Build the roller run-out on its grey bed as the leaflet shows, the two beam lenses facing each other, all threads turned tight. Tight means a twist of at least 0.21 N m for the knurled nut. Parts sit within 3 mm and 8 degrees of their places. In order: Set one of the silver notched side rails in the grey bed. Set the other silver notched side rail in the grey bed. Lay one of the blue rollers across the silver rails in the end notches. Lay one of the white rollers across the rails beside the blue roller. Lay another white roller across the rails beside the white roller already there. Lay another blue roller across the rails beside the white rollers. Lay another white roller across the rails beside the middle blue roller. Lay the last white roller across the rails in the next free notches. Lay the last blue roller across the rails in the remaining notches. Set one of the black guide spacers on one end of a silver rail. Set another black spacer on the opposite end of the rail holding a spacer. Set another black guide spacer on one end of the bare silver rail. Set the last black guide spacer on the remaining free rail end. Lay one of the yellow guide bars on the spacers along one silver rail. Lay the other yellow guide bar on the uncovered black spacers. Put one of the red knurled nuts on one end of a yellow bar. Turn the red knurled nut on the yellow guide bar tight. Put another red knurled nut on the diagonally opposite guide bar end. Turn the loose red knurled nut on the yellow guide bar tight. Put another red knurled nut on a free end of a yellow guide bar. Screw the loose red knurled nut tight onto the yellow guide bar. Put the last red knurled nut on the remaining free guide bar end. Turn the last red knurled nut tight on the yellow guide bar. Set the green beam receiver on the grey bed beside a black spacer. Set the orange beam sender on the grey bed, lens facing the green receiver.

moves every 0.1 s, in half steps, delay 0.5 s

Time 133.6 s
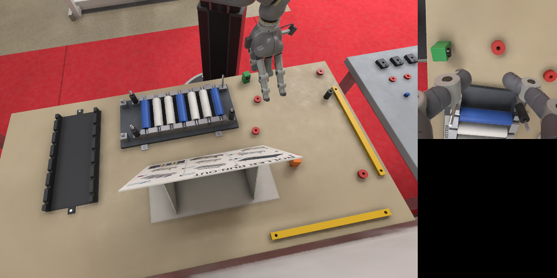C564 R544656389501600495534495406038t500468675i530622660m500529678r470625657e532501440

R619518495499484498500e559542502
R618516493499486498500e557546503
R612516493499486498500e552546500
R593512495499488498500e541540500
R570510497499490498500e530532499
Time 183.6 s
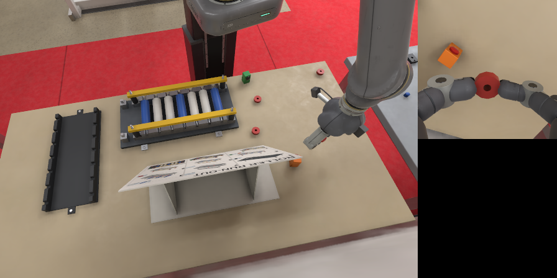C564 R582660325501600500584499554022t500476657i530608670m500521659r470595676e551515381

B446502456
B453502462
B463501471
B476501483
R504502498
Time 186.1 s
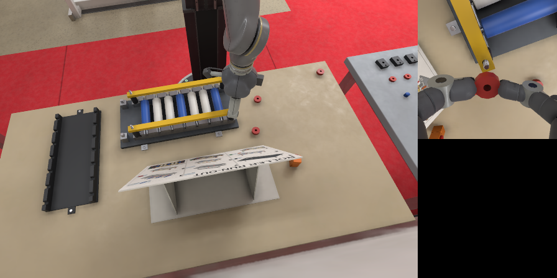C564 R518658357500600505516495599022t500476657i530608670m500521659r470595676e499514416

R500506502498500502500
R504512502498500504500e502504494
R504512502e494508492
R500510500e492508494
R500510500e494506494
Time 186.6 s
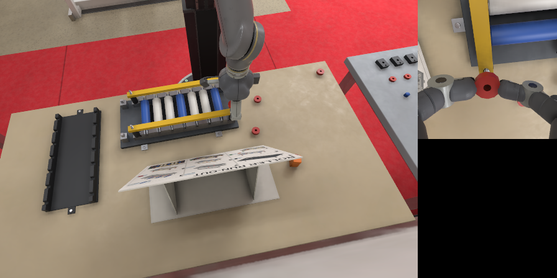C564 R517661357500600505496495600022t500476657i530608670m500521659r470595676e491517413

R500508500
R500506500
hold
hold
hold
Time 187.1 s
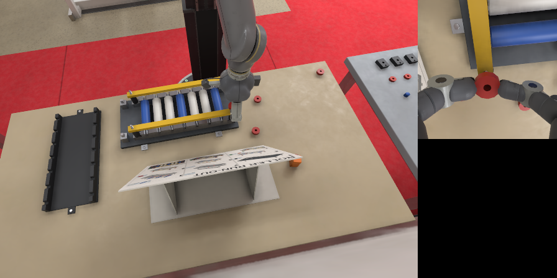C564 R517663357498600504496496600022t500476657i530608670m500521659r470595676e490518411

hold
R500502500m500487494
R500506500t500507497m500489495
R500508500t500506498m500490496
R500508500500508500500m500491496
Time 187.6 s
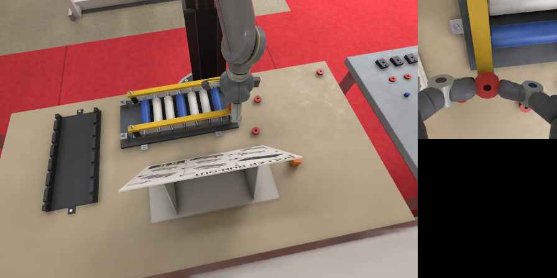C564 R517664357498600504496496600022t500476657i530608670m500521659r470595676e490519410

R500504498500546500500t500505498m500492496
R502500498498586500500m500492496
R502502498498604500500
R500500496500608500500
R500500496502608500500
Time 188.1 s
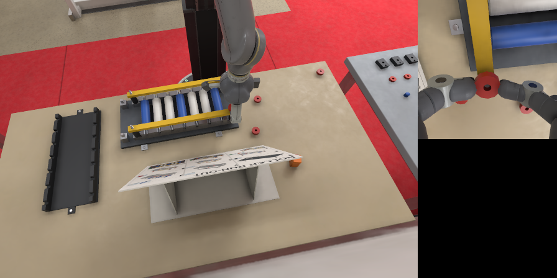C564 R517666357498600504497496600022t500476657i530608670m500521659r470595676e490520410

R500502496500608500500
R500500496500606500500
R500500498500608500500e542494510
R500502498500608500500
R500500498500606500500
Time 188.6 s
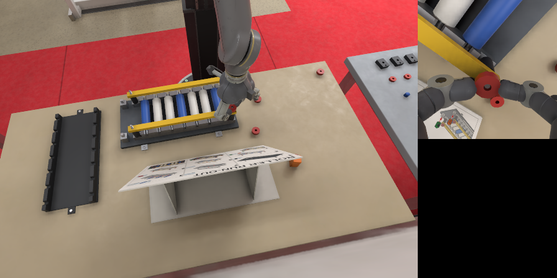C564 R517666357502600504574496568023t500476657i530608670m500522659r470595676e495518411

R498500498500606500500
R498500498500606500500
R498500498500608500500
R498500498500608500500
R498500498500606502500e561508514
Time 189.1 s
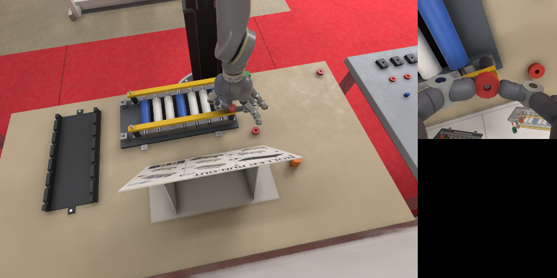C564 R516666357504600500595496470023t500476657i530608670m500521659r470595676e505517413

R498502500500608502500
R500500500500608500500
R498500500500600500500
R498502498500560500500
R500500498500520500500
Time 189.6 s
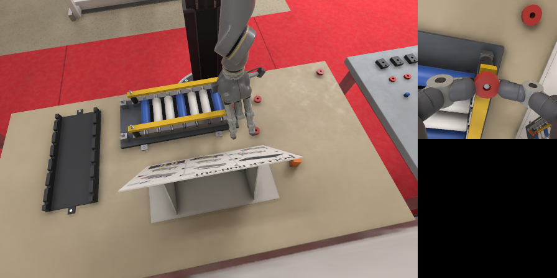C564 R516666357503600497523496403023t500475657i530608670m500521659r470595676e516516416

R498500498
hold
Rt500505499m500494498
R498500498500496502500t500502499m500498499
R498498498498486502500t500499500m500501500
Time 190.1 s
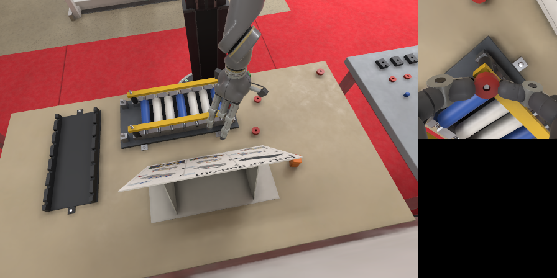C564 R516666357499600496446496416023t500475657i530608670m500521659r470595676e530519419

R498500498496448504500t500498500m500502500
R498500498492408506500t500497500m500503500
R498498498492392504500e440478496
R500498498494390502500
R502500498498390500500
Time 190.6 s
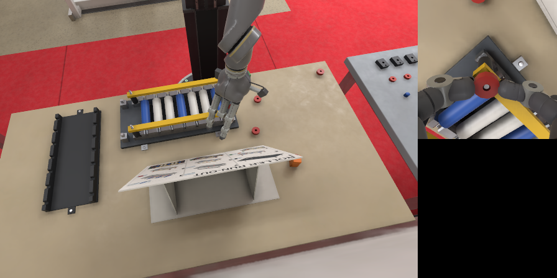C564 R516666357499600495447495415024t500475657i530608670m500522659r470595676e531519420

R502498498500392500500i500505497m500501500r500509496
R500498498502394500500i500509493r500515492
R500500500502394500500i500508494m500501500r500515492
R502500500500394498500i500505496r500511493
R502500500500394498500i500505496r500511492
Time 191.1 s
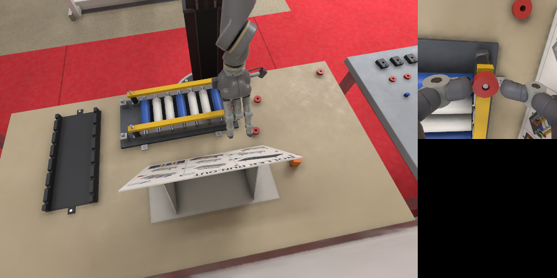C564 R516666357503599490533489406030t500471657i530608670m500525659r470595676e518515419

R500500502500394500500i500505496m500501501r500510492e463514485
R502500502502394500500r500508494
R504500502502394500500i500505496r500506495
R500500500500394500500i500505496r500504497
R498500502500394500500i500505496r500503498
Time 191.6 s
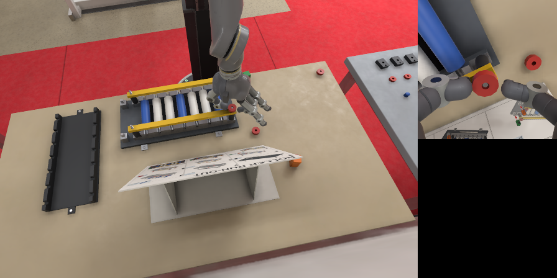C564 R517665356510599497597489480031t500471657i530613667m500526659r470612667e500515414

R500500502500394500500i500505496
R502502502494394502500i500505496
R500504502488402504500i500505495
R500502502490440502500i500504496r500501499
Ri500505496
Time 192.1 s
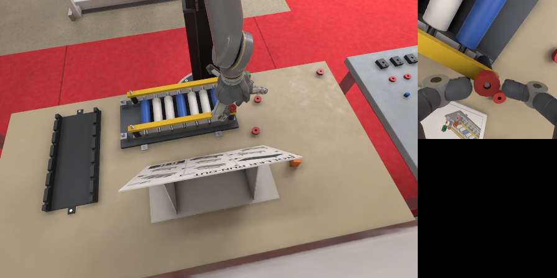C564 R517665357507599508567490574032t500471657i530617664m500526660r470623658e490520410

hold
Ri500504496r500502498
Rt500504501i500501499m500496500
R500500500498504500500t500505501m500495500r500502498
R500500500498508500500m500495500
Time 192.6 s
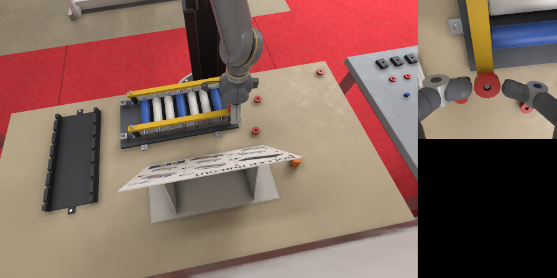C564 R517666357500600504495496600032t500471657i530621660m500526660r470623658e486521409

R500500500498510500500t500499500m500499500
R500502500498516500500t500501498i500498502m500495497r500501499
R502502500500550500500t500504497i500493506m500491496r500497502e524494503
R502500500500588500500t500506497m500489495r500493505
R502500498500604500500i500492506r500492506
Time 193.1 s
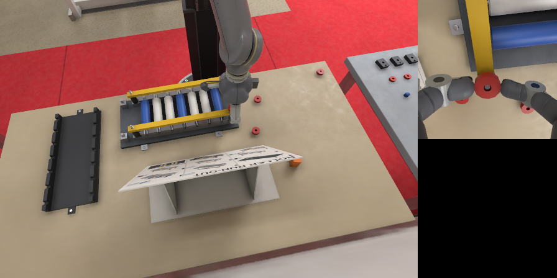C564 R517666357500600503497497600027t500474658i530625657m500524660r470622659e486520410

R500498498500606500500t500506498i500492506m500490496r500495504
R500498498500604500500i500492506r500498501
R500500498500604500500i500492505
R500500498500606500500i500492505r500499500
R498500498500606500500t500507497i500492505r500495503
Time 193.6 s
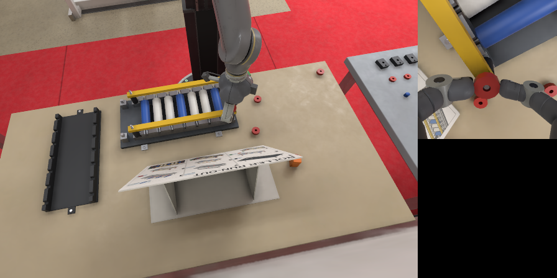C564 R517666357501600502546497589025t500474657i530619662m500522659r470613666e491519411

R498500498500604500500i500492505r500493504
R498500498500604500500e550498510
R500500498500606500500i500496502r500495502
R500500500500606500500r500496502
R498500500500604500500t500506497r500496502
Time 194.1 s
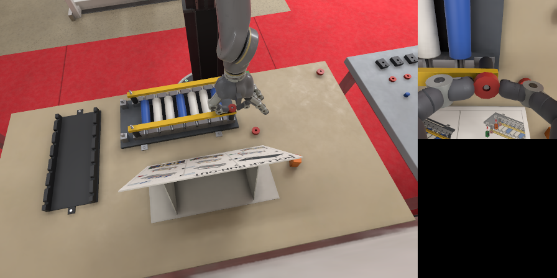C564 R517666357503600500600497507024t500474658i530607670m500522659r470608670e500517412

R498500500500604500500i500498501r500495502
R500500500500604500500
R500500500500604500500
R500500500500606500500
R500500500502598500500
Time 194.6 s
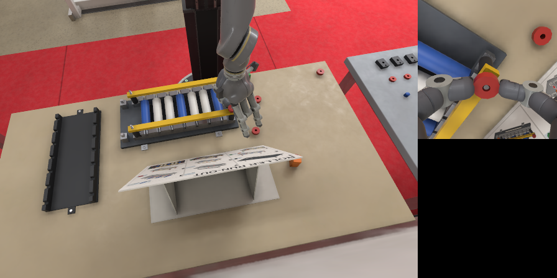C564 R516666357502600497558497419024t500474658i530599675m500522660r470600674e513516415

R500500500502558500500
R500500500500520502500
hold
R500500498500498500500
hold
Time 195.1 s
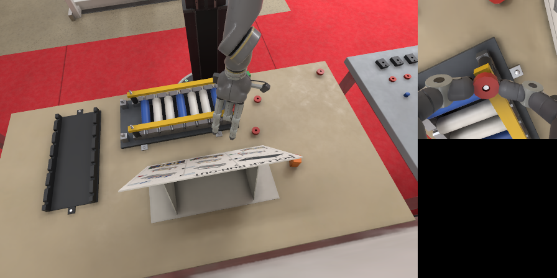C564 R516666357499600497461497408024t500474657i530598676m500521659r470595676e526519418

hold
R500500500500496500500t500505498m500493497
R500498500500486500500t500502499m500498499
R500498498496448502500t500499500m500501500
R500498498492408504500t500498500m500502500
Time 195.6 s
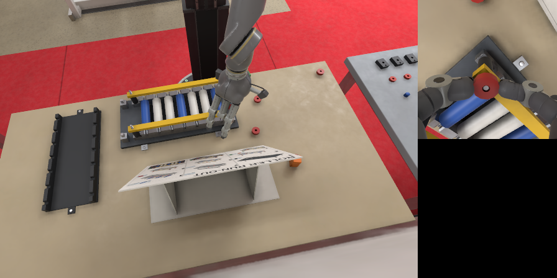C564 R516666357498600497445497416024t500474658i530597676m500521660r470595676e530520419

R498498500490392504500t500496500m500504500
R498498500492390502500e430482491
R500498498496390500500
R502500500500392498500t500499500i500505497m500502500r500505497
R500500500502394498500t500501500i500515491r500516491
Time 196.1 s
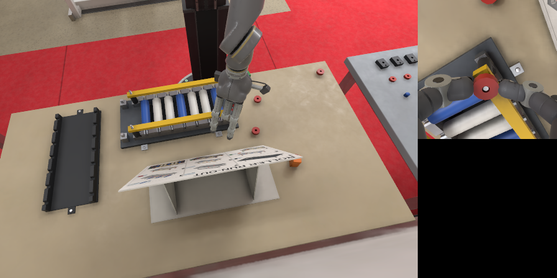C564 R516666357499600494470494405026t500473658i530597676m500522660r470595676e528518419

R500500500502394500500i500516490r500517491
R502500500500394500500i500516489r500520487e449510484
R502500500500394498500i500514490r500515489
R502500502502394500500i500510492r500511492
R500500500500394500500i500506495
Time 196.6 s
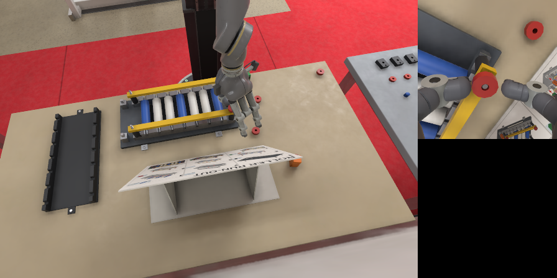C564 R517666356507599492568489427033t500470657i530600674m500526660r470598675e509514416

R502500500500394500500
R502500502502396500500r500501499
R500500502502394500500i500501499
R500502502500394500500e486514491
R500502502492396502500
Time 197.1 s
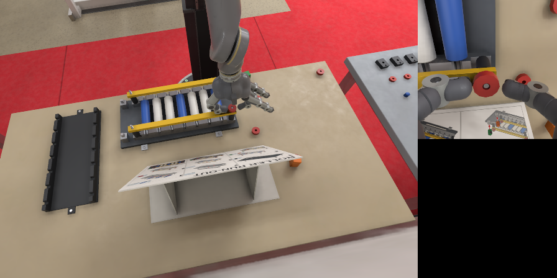C564 R517666357510600502597490521033t500471657i530622659m500527660r470623658e494517412

R502502504488402504500
R500500502492440502500
R498500500496480500500
hold
R502500500
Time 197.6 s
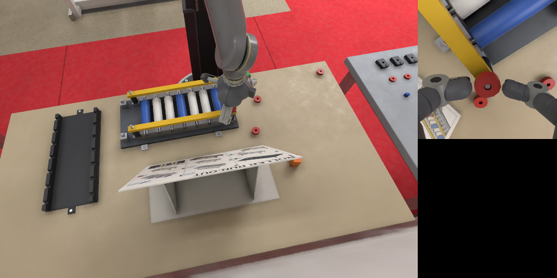C564 R517666357503600509532491594033t500471657i530624657m500527660r470624657e486522408

R502500500
hold
R500500500500504500500t500505500m500495500
R500500500498506500500
R500500500498508500500m500495500
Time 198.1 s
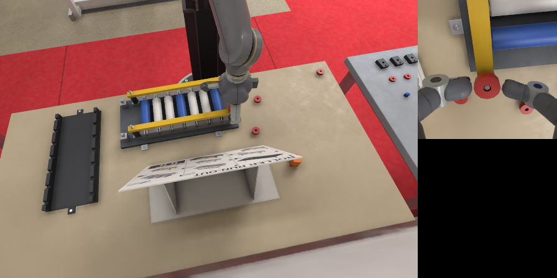C564 R517666357500600504495496600033t500471657i530624657m500527660r470625657e485521409

R500500500500510500500t500499500m500499500
R500502500500532500500t500501499i500497503m500495498r500496503
R500502500500572500500t500504498i500493506m500491496r500493506
R500500500500596500500t500505497i500493506m500490495r500492506
R500500498500604500500t500507498i500492506m500490496r500492506
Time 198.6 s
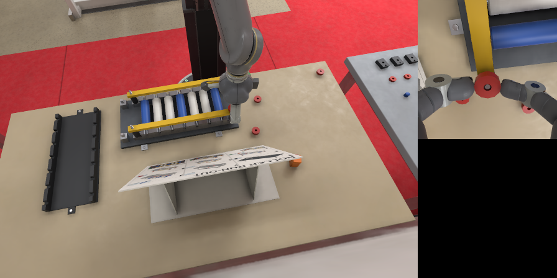C564 R517666357500600503498497600026t500474658i530624657m500524660r470625657e486521410

R500498498500606500500t500507498i500492506r500492506
R500498498500606500500i500492506r500492505
R500500498500606500500i500492505r500492505e546490508
R500500498500606500500t500505497i500492505m500491496r500492505
R500500498500604502500t500505498i500492505m500492497r500492505
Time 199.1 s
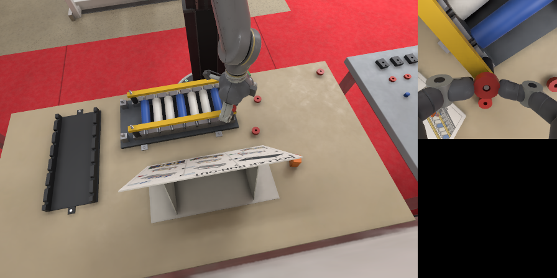C564 R517667357502600502554497584023t500475657i530618662m500521659r470617663e489520410

R500500500500604500500i500492505r500492505
R500500500500604500500t500505498i500494503m500493497r500491504
R500500500500604500500i500497501
R500500500500606500500i500498500m500494497r500496502
R500500500500606500500t500504498i500497501
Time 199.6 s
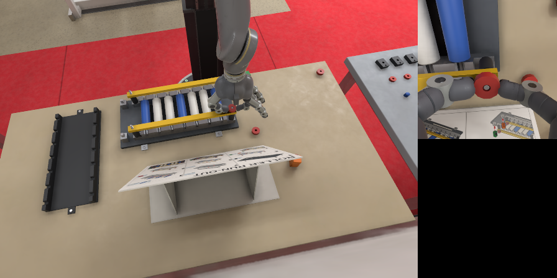C564 R517667357503600500600497497023t500475657i530606671m500521659r470605671e500517412

R500500500500604502500i500496502
R500500500500604502500
R500500500500604500500m500494498r500499500
R500500502500604500500
R500500500500582500500e550514510
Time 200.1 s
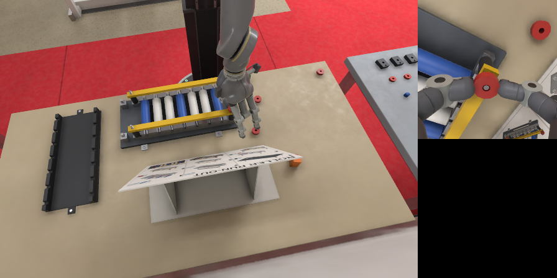C564 R516667357502600497549497413023t500475658i530598675m500521660r470595676e512516415

R502500500500538500500
hold
hold
Rt500504499m500496498
R500498498500486502500t500501500m500499500
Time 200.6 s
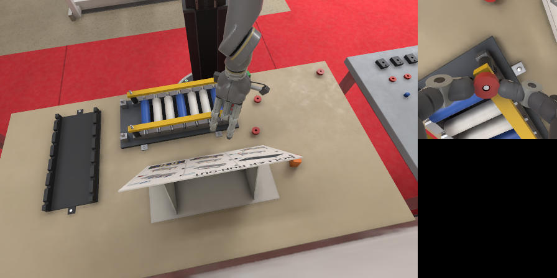C564 R516667357499600497454497411023t500474658i530595676m500521660r470594676e526519418

R500498498496446502500t500499500m500501500
R500500498492406504500t500498500m500502500
R500498498490392502500t500497500m500503500
R500498500492392500500t500497500m500504500
R500498498496392500500t500497500
